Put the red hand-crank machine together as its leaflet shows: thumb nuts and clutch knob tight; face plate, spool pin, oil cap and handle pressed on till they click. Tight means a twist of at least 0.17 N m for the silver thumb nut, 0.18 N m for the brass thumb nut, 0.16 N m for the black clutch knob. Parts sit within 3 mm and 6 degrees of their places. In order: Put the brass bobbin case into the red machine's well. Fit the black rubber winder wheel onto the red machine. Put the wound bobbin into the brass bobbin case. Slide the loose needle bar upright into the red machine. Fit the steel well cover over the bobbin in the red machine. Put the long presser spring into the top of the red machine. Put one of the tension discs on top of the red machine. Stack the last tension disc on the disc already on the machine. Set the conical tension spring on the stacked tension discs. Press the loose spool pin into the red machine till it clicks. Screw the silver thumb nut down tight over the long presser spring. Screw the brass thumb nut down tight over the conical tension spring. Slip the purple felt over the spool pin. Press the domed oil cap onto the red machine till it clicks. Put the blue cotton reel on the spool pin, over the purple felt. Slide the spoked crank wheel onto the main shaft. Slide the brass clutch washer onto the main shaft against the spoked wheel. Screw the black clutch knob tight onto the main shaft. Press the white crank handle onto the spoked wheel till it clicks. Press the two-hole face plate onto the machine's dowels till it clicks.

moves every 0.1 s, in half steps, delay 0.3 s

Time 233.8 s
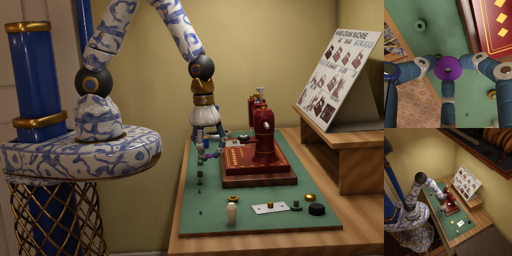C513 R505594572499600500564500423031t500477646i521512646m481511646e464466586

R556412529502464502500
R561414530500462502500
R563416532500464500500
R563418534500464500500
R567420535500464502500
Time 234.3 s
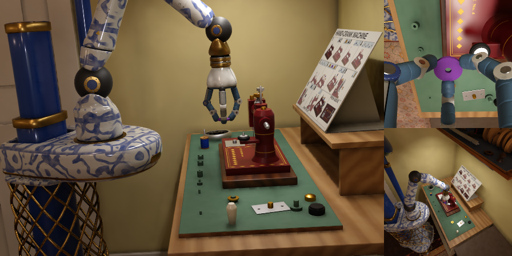C513 R520569580499600500586500448031t500477646i521512646m480511646e454461589

R574426538502462502500
R576436538502464500500
R572456536500466500500
R565482533500470500500
R543518520502480500500
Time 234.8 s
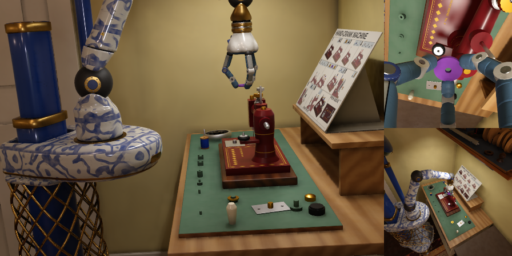C513 R537547590499600500598501479031t500477646i521512646m480511646e459463591

R517542506
R504536497
hold
hold
hold
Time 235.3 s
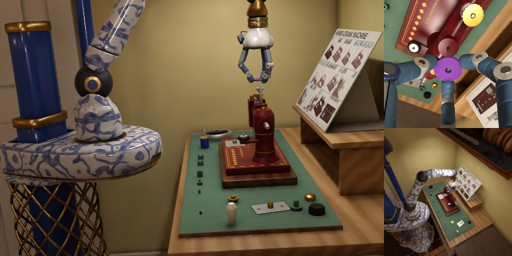C513 R548548596499600500600501497031t500477646i521512646m480511646e469469593

hold
R501506494
R503512492
R503514494
R503514495498500500500
R501514496
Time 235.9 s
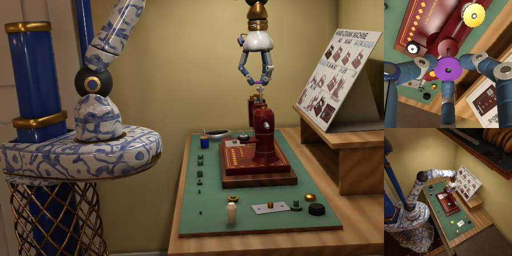C513 R548549596499600500600501497031t500477646i521512646m480511646e469469592

R501514496
R501514496
R502514498
R502514498
R501514496
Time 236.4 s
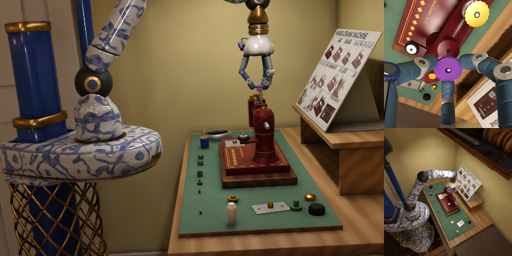C513 R548552596499600499600501497031t500477646i521512646m480511646e470469593

R501514496
R501514496
R500514498
R500514498
R501514496
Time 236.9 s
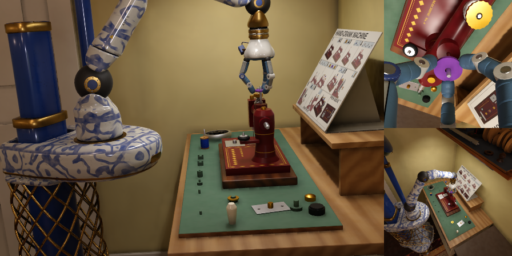C513 R549555596499600499600501497031t500477646i521512646m480511646e471470593

R503514495
R501514496
R502514498
R502514498
R501514496
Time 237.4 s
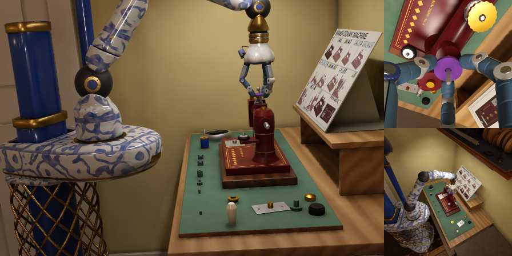C513 R549558596499600499600501497031t500477646i521512646m480511646e472470593

R501514496
R501514496
R502514498
R500514498
R500514498i488492495
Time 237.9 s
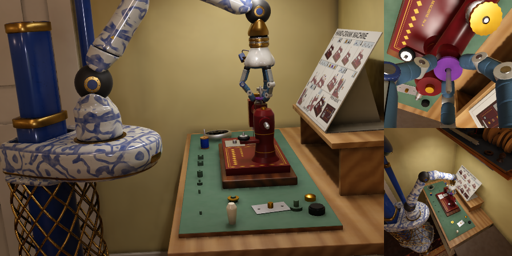C513 R548561595499600499600501497031t500477646i521512646m480511646e473471593

R501514496e501502520
hold
hold
hold
Rt500507497i491494496m508495497
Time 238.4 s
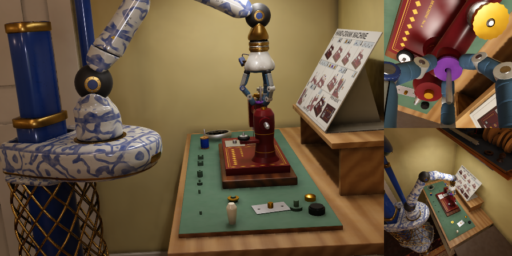C513 R548564595499600499600501497031t500477646i521512646m480511646e473472593

Rt500502499i497498499m503498499
Rt500499500i501500500m499500500
Rt500499500i501501500m499501500
Rt500498500i501501500m498501500
Rt500498500i502501500m498501500
Rt500497500i503501500m498502500
Rm497502500
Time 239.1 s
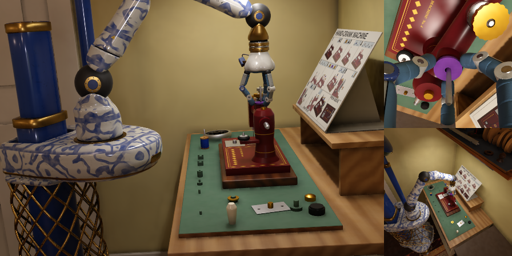C513 R548564595499600499600501497034t500475646i522513647m479512646e473472594

Ri502501500
Rt500499500m498501500
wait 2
R502480498
R503454494502498500500
R507430475502488500500
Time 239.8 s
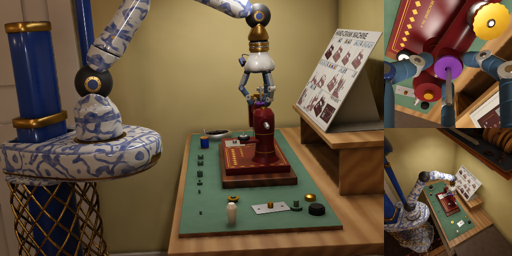C513 R548564595499600499600501497042t500471646i526514647m475514647e473472594

R513426452500480500500
R522462424500480500500
R529508405500480500500
R532542397500482500500
R530556399500484500500
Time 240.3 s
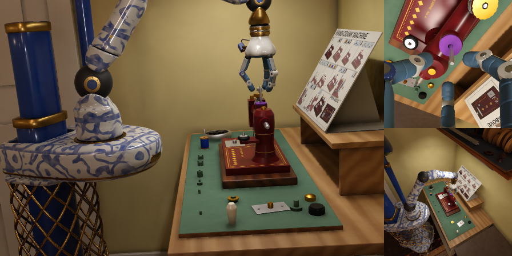C513 R550551591500600499600500505042t500471646i526514647m475515647e471470591

R527564403500484500500
R526568408500484500500
R526574410498486498500
R524580414498486498500
R523584420500484498500
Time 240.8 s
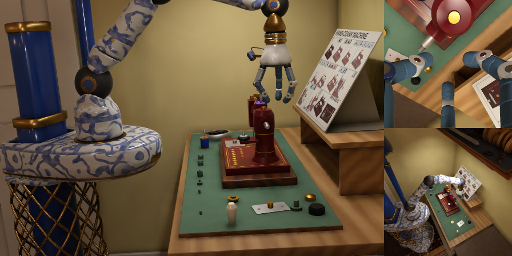C513 R556557568499600500598501519042t500471646i526514647m475515647e481477581

R523584422500484498500
R523588422498486498500
R522590424498486498500
R522590428500486498500
R521588432500486500500
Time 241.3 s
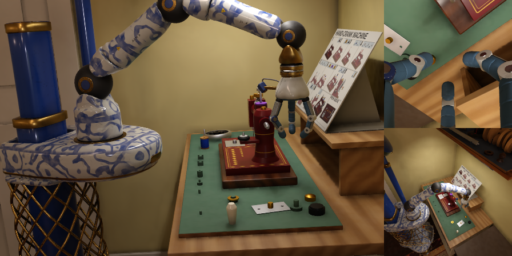C513 R562579544499600500594501535042t500471646i526514647m475515647e491492568

R517580447500490500500
R513564466498494498500
R510538483
R507514493500498498500
hold
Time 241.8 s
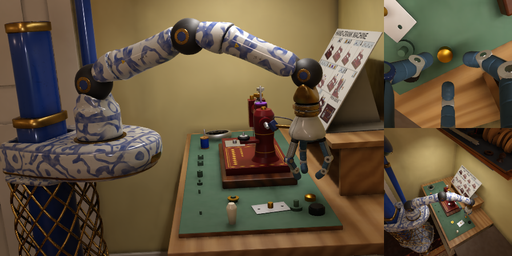C513 R566602527498600500589501546042t500471646i526514647m475515647e498513556

hold
hold
hold
hold
hold
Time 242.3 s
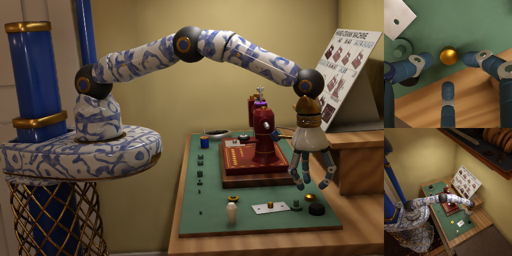C513 R567606525500600500588500547042t500471646i526514647m475515647e499517555

R506504497
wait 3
R502514498
R502526498
R504532497
R504532497
R504532497
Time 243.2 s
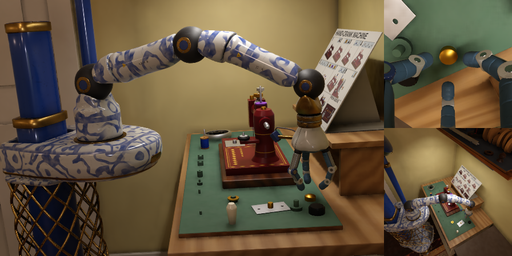C513 R567607526500600500588500547042t500471646i526514647m475515647e499517555

R504528497
R504518497
hold
Ri500501500
hold
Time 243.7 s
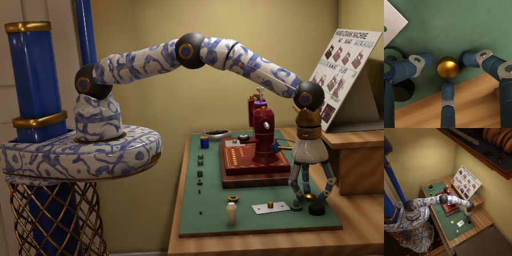C513 R567614526499600500588501547042t500471646i526514647m475515647e500521555

Rt500502500i498499500m502499500
Rt500504500i496498500m504498500
Rt500504500
Rt500504500i496498500m504498500
Rt500504500i496498500m505497500
Rt500504500i496498500
Rt500504500i496498500m505497499
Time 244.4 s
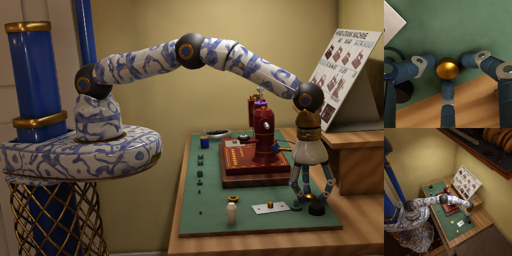C513 R567614526500600500588500547037t500474646i523513646m476514647e500521555

Rt500504500i496498500m506497499
Rt500504500i496498500m506497499
Rt500499500i500499500m505497500
R503506495t500502499i498498499m502499499
Rt500506497i493495496m507496496
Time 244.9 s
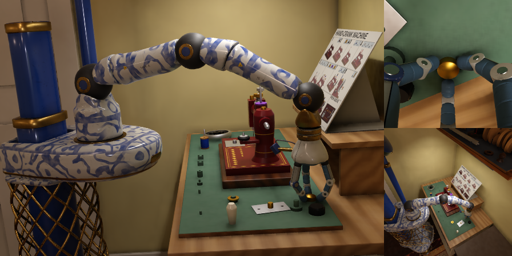C513 R567614526500600499588500547027t500480646i518511647m480512647e500521555

Rt500511496i487493494m511493494
Rt500511495i486492492m513492493
Ri486492493
Rt500510496
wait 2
R504484497
R504462497500496500500
R503432504500490500500
R498412512500484502500
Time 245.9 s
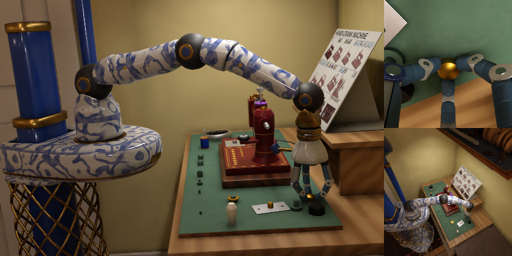C513 R567614526500600500588501547022t500482646i516510646m483510646e500521555

R493404523500482502500
R489406534500482502500
R485412549500480502500
R482416559502480502500e464412558
R477422566502482502500
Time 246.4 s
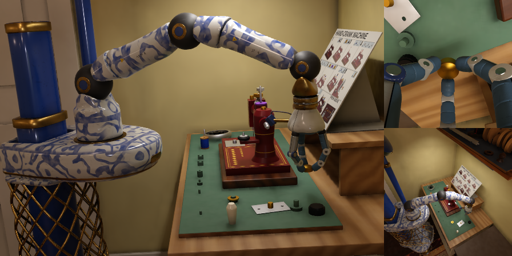C513 R566593530500600499582501557022t500482646i516510646m483510646e496508557

R476428572502482502500i488492494
R474432576500480502500
R473438581500480502500
R469446585500480502500
R468456589502482502500
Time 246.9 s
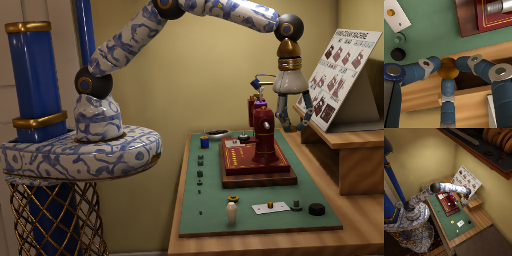C513 R560571547500600499571500570022t500482646i516510646m483510646e487488567

R467470593502482502500
R467482593502482502500
R474500574500486502500
R483514549500490502500
R493514521
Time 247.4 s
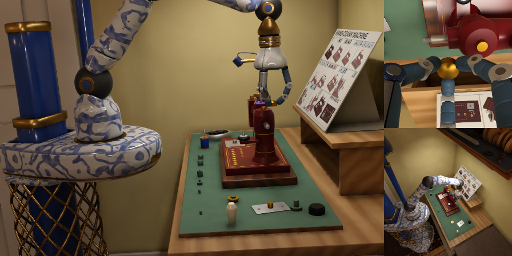C513 R551559571500600499558500582022t500482646i516510646m483510646e476474578

hold
hold
hold
R502504498
R501506496
R503510495
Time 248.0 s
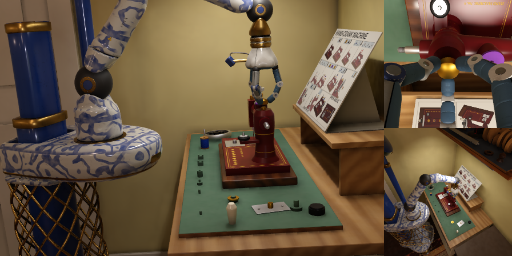C513 R548560581500600499553501585022t500482646i516510646m483510646e472471582

R503512495
R501512496
R501510496
R501510496
R502512498
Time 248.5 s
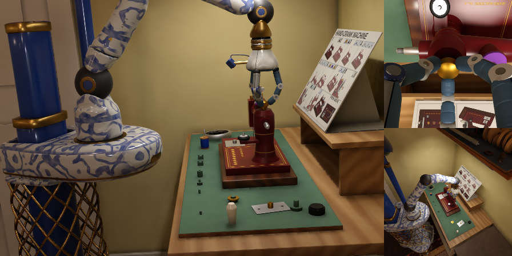C513 R548562580499600499553501585022t500482646i516510646m483510646e472471582

R502512498
hold
Rt500511495i488491494m511494495
hold
hold
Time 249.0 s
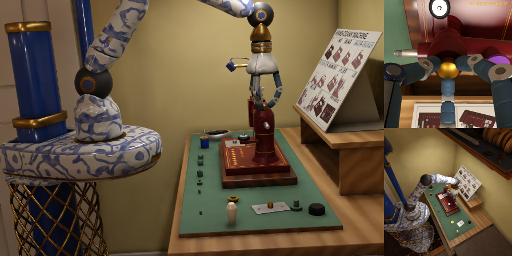C513 R548564580499600499553501585022t500481646i516509646m483509646e473471582

R501508496
R501512496
R502514498
R502516498
hold
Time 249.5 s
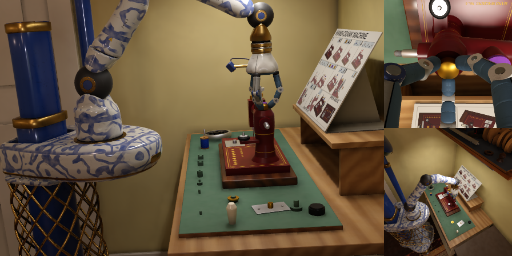C513 R548564580500600499553501585022t500482646i517509646m484510646e473472582

hold
R502504498
R502498498i487493493m510492495
R502496498
hold
hold
